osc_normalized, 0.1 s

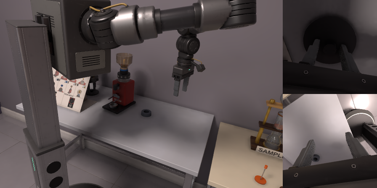R 401 -330 347, 0 0 -100, -98 -17 0, 67. L 403 536 27, 0 0 -100, 99 17 0, 44. Base. Camera -289 -832 703, 61 67 -42, 76 -65 6

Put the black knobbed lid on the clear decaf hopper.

[0.000, 0.000, 0.000, 0.000, 0.000, 0.000, -0.22, 0.000, 0.000, 0.000, 0.000, 0.000, 0.000, 0.20, 0.000, 0.000, 0.000]
